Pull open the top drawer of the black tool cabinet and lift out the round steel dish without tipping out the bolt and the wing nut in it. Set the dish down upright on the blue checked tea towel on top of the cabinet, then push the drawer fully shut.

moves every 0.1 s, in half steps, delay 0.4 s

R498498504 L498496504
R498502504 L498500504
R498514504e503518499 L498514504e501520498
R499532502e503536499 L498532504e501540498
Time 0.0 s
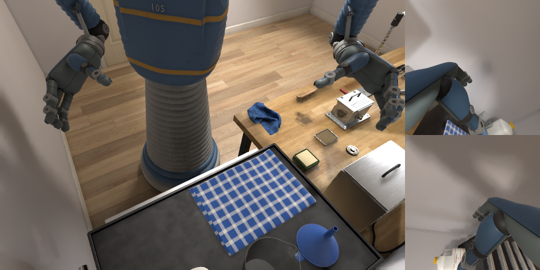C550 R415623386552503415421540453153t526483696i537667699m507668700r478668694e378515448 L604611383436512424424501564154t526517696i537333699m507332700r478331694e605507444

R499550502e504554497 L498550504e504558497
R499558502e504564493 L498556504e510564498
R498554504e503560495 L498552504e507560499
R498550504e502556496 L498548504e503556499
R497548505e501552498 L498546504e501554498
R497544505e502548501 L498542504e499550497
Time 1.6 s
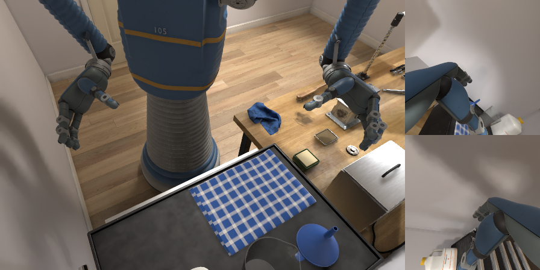C550 R415645386552503415421540453153t526483696i537667699m507668700r478668694e377537448 L604633383436512424424501564154t526517696i537333699m507332700r478331694e604530444

R515532474501472512500t500511501i500489501m500488500r500488500
R520542468503464517500t500514501i500488500m500488500r500488500
R524546461504460520500t500511500i500489500m500488500r500488500e519508494
R524548461503458521500t500512500i500488500m500488500r500488500e524510492
R527548460502460523500t500511500i500488500m500488500r500488500
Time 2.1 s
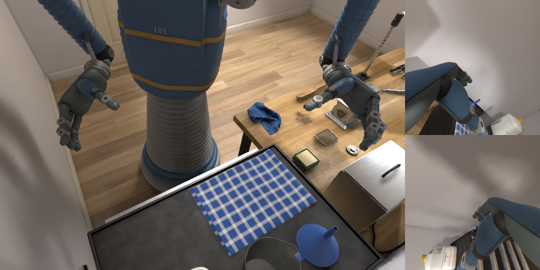C550 R417647385556504417423539450151t527486697i537663700m507664700r478665694e377538448 L605633383436512424424501564154t526517696i537333699m507332700r478331694e605530444

R528550461498462526500t500511500i500489500m500488500r500488500
R533548460491466527500t500511500i500488500m500488500r500488500
R534546463483470530500t500510500i500488500m500488500r500488500
R535540470477476529500t500509500i500488500m500488500r500488500
R533536474471482528500t500509500i500488500m500488500r500488500e529568472
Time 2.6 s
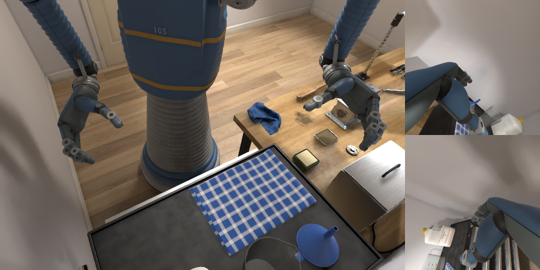C550 R424658377578513438438530428111t527506698i537643700m507644700r478644694e380541446 L604633383436512424424501564154t526517696i537333699m507332700r478331694e604530444

R531530482465488525500t500509500i500489500m500488500r500488500e506576474
R528526485462492523500t500509500i500495500m500495500r500495500e505580476
R523520489458494522500t500502500i500499500m500499500r500496500
R522520491458496522500t500506499i500494499m500497499e505584480
R526518493457496519500t500502500i500498500m500497500e490586484
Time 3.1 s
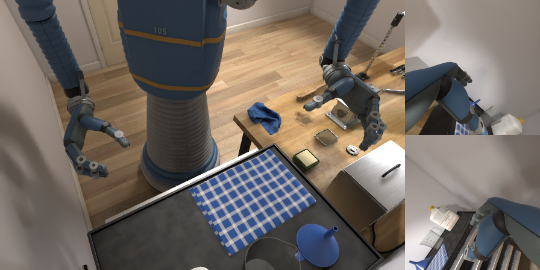C550 R432669370587523456454507412077t527521698i537624700m507625700r478625694e386552440 L605633383436512424423501564154t526517696i537333699m507332700r478331694e604530444

R527520491457496519500t500505500e491586487
R528520494457496519500t500509499i500497500m500498500e504588488
R533520496459498520500t501519497i500490498m500495499e502582492
R541518503459500520500t499500500i500501500m500501500e498580495
R548518506459502520500t499494501m500502500e485582499
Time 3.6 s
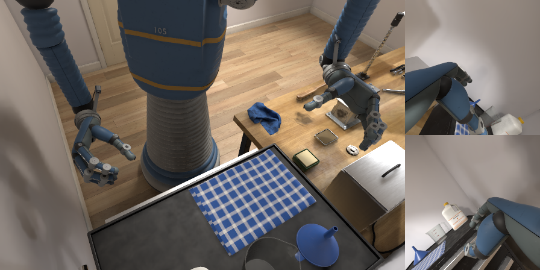C550 R438674366585525454461471412059t527531698i537615699m507617699r478617694e386570436 L605633383436512424423501564154t526517696i537333699m507332700r478331694e604530444

R555518510459504520500e481580502
R563520513461506521500e478586505
R571518519461510521500e483586507
R577518525461512521500e496588509
R577520525462514519500e503596513
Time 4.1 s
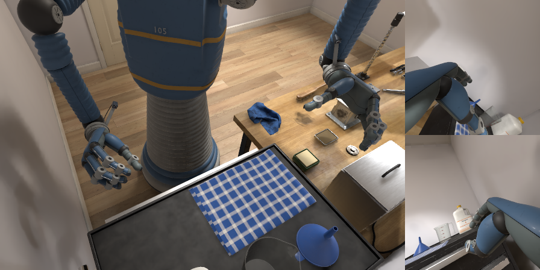C550 R448679365582522447471436429054t526536698i537615700m507616699r478617694e384590434 L605633383436512424424501564154t526517696i537333699m507332700r478331694e605530444

R572522522462514519500e503604517
R559526516461512516500e502612523
R547530510459510515500e501616530
R536534504457508515500e506622537
R529538501457508515500e520620541
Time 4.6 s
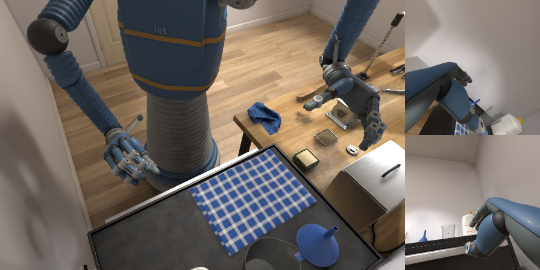C550 R462684367574518436479415451056t526534698i537616700m507617699r478617694e383605436 L604633383436512424424501564154t526517696i537333699m507332700r478331694e604530444

R524536501458508513500e532612545
R522534500462508513500e539604544
R518528500471506510500e533586541
R512520499479506507500e528564534
R506510501488504505500e516538521
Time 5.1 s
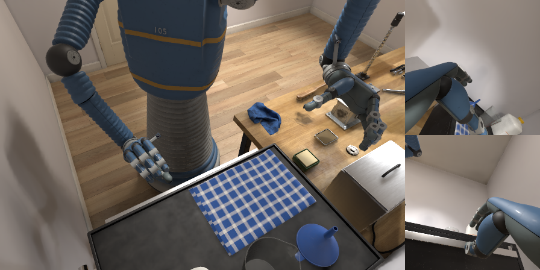C550 R473691368565502424488402487056t526534698i537616700m507617699r478617694e385635444 L604633383436512424424501564154t526517696i537333699m507332700r478331694e604530444

R501502503496502503500
hold
hold
hold
hold
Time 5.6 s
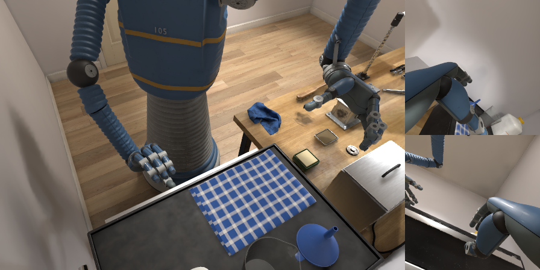C550 R476696367563490423494400507056t526534698i537616700m507617699r478617694e390647450 L605633383436512424424501564154t526517696i537333699m507332700r478331694e604530444

hold
R500494504
R499492506
hold
hold
hold
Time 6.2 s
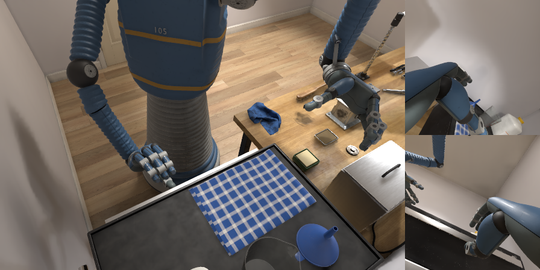C550 R476696367562491422495400507056t526534698i537616700m507617699r478617694e390647450 L605633383436512424424501564154t526517696i537333699m507332700r478331694e604530444

R506496487t501502500i500498500m500499500r500498500
R517496470t501505500i500495500m500496500r500495500
R526496457r500495500
R529496454500502500500t500504500i500495500m500496500r500495500
R528498458t500503500i500495500m500496500r500495500
R524496465t500503500i500495500m500496500r500495500
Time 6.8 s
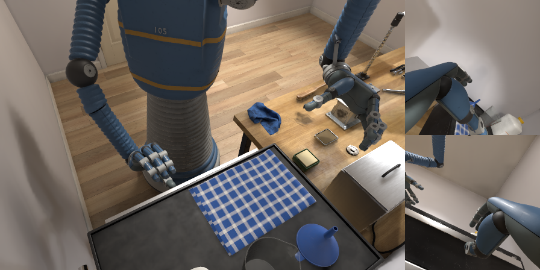C550 R476695367562491422495400507056t526534698i537616700m507616699r478617694e390647450 L604633383436512424424501564154t526517696i537333699m507332700r478331694e604530444

R512496479t500503500i500495500m500496500r500495500
Rt500503500i500495500m500496500r500495500
R498494499t500503500i500495500m500496500r500495500
R498492499t499503500i500495500m500496500r500495500
Rt499504500i500495500m500496500r500495500
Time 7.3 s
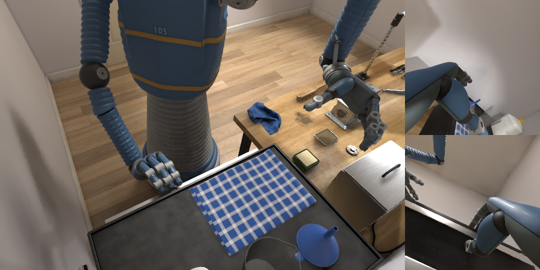C550 R483695357563490423494400508042t527540698i537607700m507610699r478608694e399652453 L605633383436512424423501564154t526517696i537333699m507332700r478331694e604530444

R500490500t499504500i500495500m500496500r500495500
Rt499505500i500495500m500496500r500495500
R500490500t499505500i500498500m500496500r500495500
Rt500505500i500501500m500496500r500495500
Rt500505500i500501500m500496501r500501500
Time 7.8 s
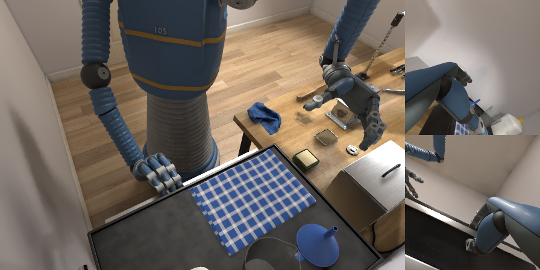C550 R483695356562492422494400506032t527544698i537600700m507604699r478601694e400652453 L604633383436512424424501564154t526517696i537333699m507332700r478331694e604530444

Rt500506500m500496501r500501500
Rt500506500m500495500
Rt500506500m500499500
R499494502t499506500
R495494511t500507498i500496499m500496499r500498499
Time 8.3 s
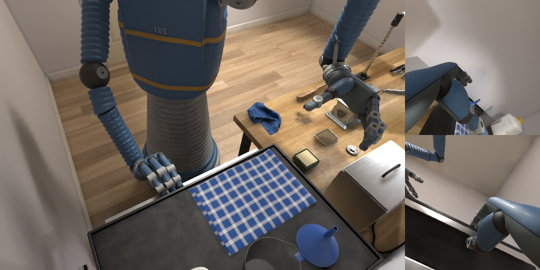C550 R483695356562492422495400506021t527550698i537597700m507597700r478596694e399651452 L605633383436512424424501564154t526517696i537333699m507332700r478331694e604530444

R490494520t501519494i500489497m500492497r500496499
R483494530t503531488i500482494m500489495r500495498
R475494541500500500500t504535486i500483494m500489495
R464494563502500501500i499483493r500495498
R452494583504498502500
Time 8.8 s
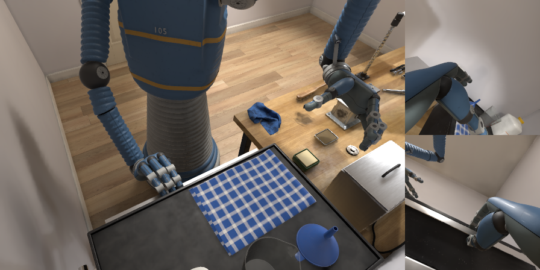C550 R483695356562492422495400506016t527555699i537597700m507596700r478597694e399651452 L605633383436512424424501564154t526517696i537333699m507332700r478331694e604530444

R438494603506498505500i499484494r501496499e412454479
R434494606508498506500e393462492
R434494606510496507500e370480510
R434494606511496505500e362494528
R433494609511494505500e370492532 L500498500
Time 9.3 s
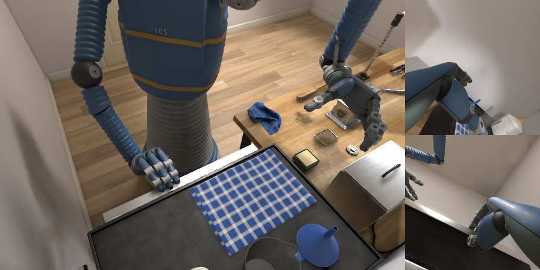C550 R479695364561492421495400506012t526555698i537593699m507593699r478594693e392646449 L605633383436512424424501565154t526517696i537333699m507332700r478331694e604530444

R431494613509494504500e378494540
R430494615508494506500e392488538
R433494614508496506500e404484535
R433494614511496505500e406484541
R434496610511496505500e404488551
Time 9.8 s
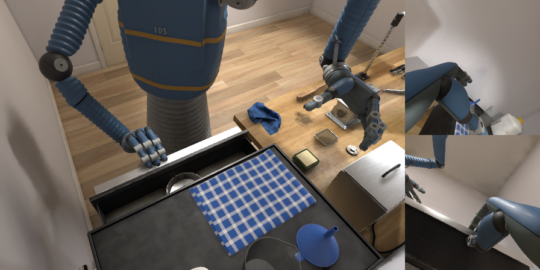C550 R465694386560501420501400500013t526554698i537593699m507593699r478594693e365641451 L605633383436512424424501565154t526517696i537333699m507332700r478331694e604530444

R439496601511496505500e413488549
R448496588509496504500
R459496569509496504500
R472496548
R481496529t503538486i500485495m501492497
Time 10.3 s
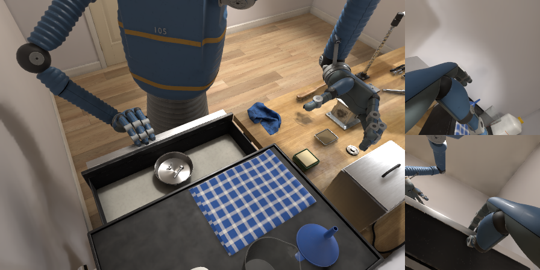C550 R451694410560508421505400494015t527552698i537593698m507593699r479593693e342639460 L604633383436512424424501565154t526517696i537333699m507332700r478331694e605530444

hold
hold
hold
L478502505496506494500t500496501i500504501m500504500r500504500
L454512506494512486500t500489502i500512501m500512500r500512500
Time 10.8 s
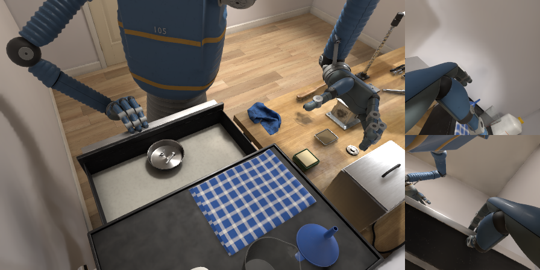C550 R443694424561511422508401492015t527552699i537593698m507593699r479593693e333637467 L604633383436512424424501565154t526517696i537333699m507332700r478331694e605530444

L427524508489518477500i500512501m500512500r500512500e518538487
L408532510486524473500t500486500i500511500m500512500r500512500e538542505
L396534511484528470500t500489500i500511500m500512500r500512500e539548506
L394536512485530468500t500490500i500511500m500512500r500512500e527546495
L391536513484530465500t500489500i500511500m500512500r500512500e512542484
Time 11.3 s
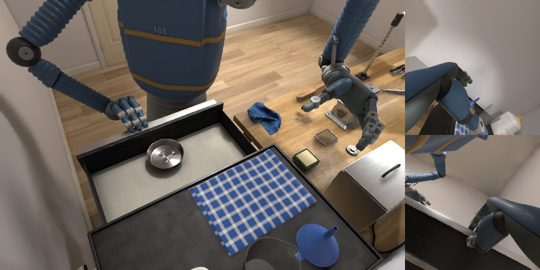C550 R443694425561511422507401492015t527552699i537593699m507593699r479593693e333637467 L601634383434513426426505567149t527512698i537339700m507337700r478337694e605532443

L389536512486530466500t500489500i500511500m500512500r500512500e522536500
L389536512486530466500t500490500i500511500m500512500r500512500e521532502
L391534513486532466500t500491500i500511500m500512500r500512500e509528491
L393536514484532465500t500491500i500512500m500512500r500512500e493526474
L392534516484532465500t500491500i500512500m500512500r500512500e483524467
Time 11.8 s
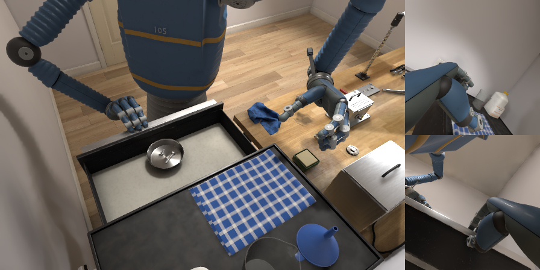C550 R443694425561511422507401492015t527552699i537593699m507593699r479593693e333637467 L579643385425522437443529577112t527494698i537358700m507357699r478357694e611541442

L395534519484530465500t500491500i500512500m500512500r500512500
L396532525484530465500t500491500i500506500m500505500r500505500
L399532528483532467500t500490500i500505500m500505500r500505500
L401530529482532469500t500499500m500502500
L406530532482532469500t500489498i500510498m500506499r500502500
